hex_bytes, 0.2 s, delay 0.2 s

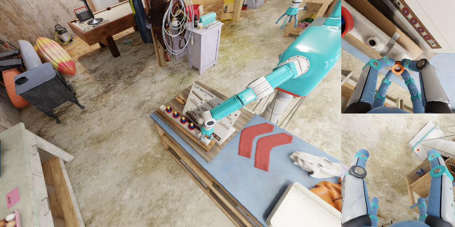R 913 613 1358, -2 100 0, -75 -2 -66, 126, tips 0 -73 123, 72 0 123, 0 72 123, -72 0 123. L 125 903 492, -1 100 1, 79 0 61, 20, tips 0 16 123, 17 0 123, 0 -17 123, -16 0 123. Base. Camera 1849, -11 78 62, 99 14 0

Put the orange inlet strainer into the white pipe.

800800800800800800000800800800800800800800800800800800800805806671800800800A928008827FE87D8007FE8007907FE7828007FE800800800
